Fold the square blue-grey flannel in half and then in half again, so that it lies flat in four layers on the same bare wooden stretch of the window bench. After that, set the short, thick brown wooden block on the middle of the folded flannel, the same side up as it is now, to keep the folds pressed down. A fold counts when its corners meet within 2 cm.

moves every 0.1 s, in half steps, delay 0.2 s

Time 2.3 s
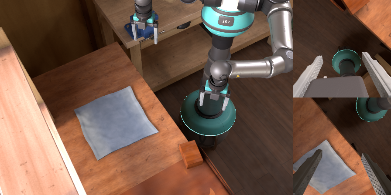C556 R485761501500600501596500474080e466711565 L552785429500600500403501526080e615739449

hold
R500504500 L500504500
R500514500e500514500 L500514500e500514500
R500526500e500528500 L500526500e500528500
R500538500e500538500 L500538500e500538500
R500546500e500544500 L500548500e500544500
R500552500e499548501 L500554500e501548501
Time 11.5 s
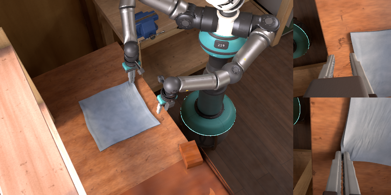C556 R462835502492600499414492449003e469736557 L500824450483598509413489453029e575775465

R508500520
R504500510
hold
hold
L500504500
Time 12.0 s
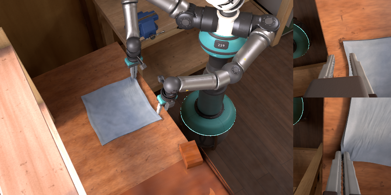C556 R465835509492600499414493449003e472731561 L500824450483598509413489453029e575775465

L496516499
L490530498500500503500
L486542500
L487548498
L492542500
L494528500
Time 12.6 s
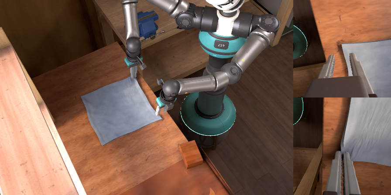C556 R465835509492600500414493450003e472731561 L499830449481598510413488453029e573778466

L499516499
hold
L499510499
L500508497
hold
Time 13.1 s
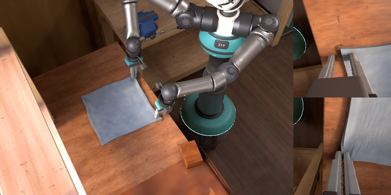C556 R465835509492600499414493450003e472731561 L498835450482598510413488453029e571780468

hold
L499508499499500501494
L497506497
L492506494500498503492
L490504493
L493504496499500501494
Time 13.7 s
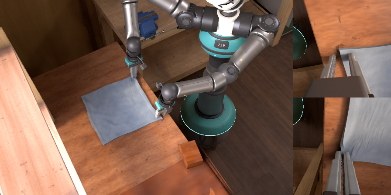C556 R465835509492600499414493450003e472731561 L498835450482598510413488453020e571780468

L493504496
L494504497499500501493
L493504496500500503494
L494504497
L494504497500500500500
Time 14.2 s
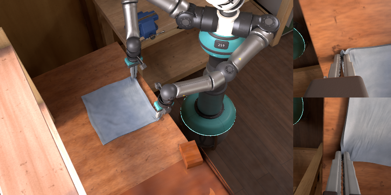C556 R465835509492600499414493450003e472731561 L496835449481598509413487453005e570779469

hold
hold
hold
hold
Le502478493
hold
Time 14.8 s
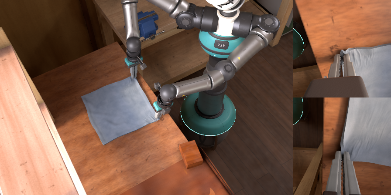C556 R465835509492600499414493450003e472731561 L495835448480598509413487453005e569778470

hold
hold
R500490500 L501494499
R501482501 L503482500
R504474504 L504472501
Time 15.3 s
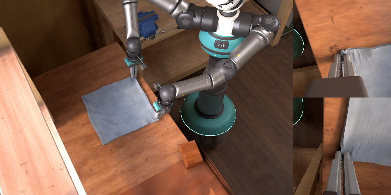C556 R465835509492600499414493450003e472731561 L495835448480598509413487453005e569775470

R506474503 L506470503500500500495
R504484501 L504480501
hold
hold
hold
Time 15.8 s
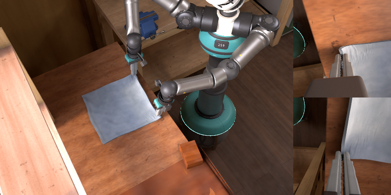C556 R466829509492600499414493450003e475728563 L496830449480598509413487452002e571773467

R500500500
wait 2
R503486500 L503488500
R506472500 L506472500
R514458497496498499500 L518456499499496501500
R523448495493496496500 L533446499497494503500
R531444495494496494500 L541442499497494503500
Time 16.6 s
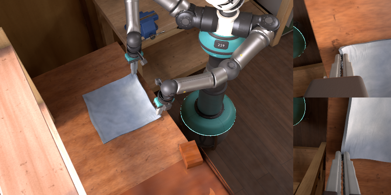C556 R466827509492600499414493450003e476726564 L497828449481598509413487453002e572772467

R534446495493494493500 L544446502497494503500
R533450493493494493500 L545448501497494503500
R534452492493494493500e511498514 L548450501497494503500e554476473
R537452492490494493500e516504531 L550452499499494501500
R535454493490494493500e508524540 L550452499497494503500
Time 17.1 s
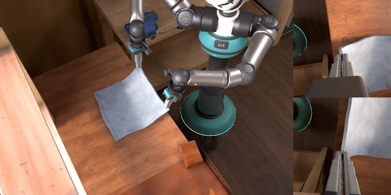C556 R474812507497600492416493446003e483723573 L507812449477597505416483448002e586767457

R535458496492494494500e504526533 L547456502499492504500
R533462493492494494500e505512523 L542458501499492504500
R526470495494494494500e507504513 L535468499
R517480495496496496500 L525480500499498501500
R509490497 L511490500
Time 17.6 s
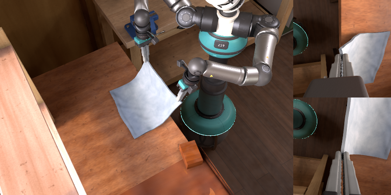C556 R484799505503599484419493442003e486726581 L520799449474597501421479443002e600762451

hold
hold
hold
hold
L500500500500498500500
hold
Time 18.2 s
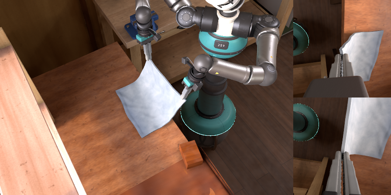C556 R486797505505598482419494441003e486726583 L524796449473596500421478442002e603761451

hold
R493512498497502500500 L490514496497502503500
R485528496492504500500 L479530493494504506500
R475544491489506500500 L465544487491504511500
R466554488486508500500 L455554482488504514500
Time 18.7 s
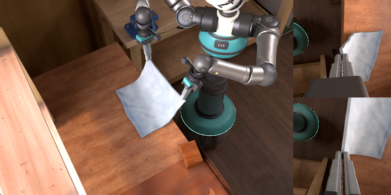C556 R486798505505598481419493442003e486727583 L523798448473596499421477443002e603762451

R462556487486508500500e493512504 L452558479487506515500e491532503
R461556485484508501500e486516497 L449558477487506515500e490530504
R456552484486508500500 L448554475487506515500
R452550479486510500500 L445552475487506513500
R448548478486508500500 L444548474487504513500
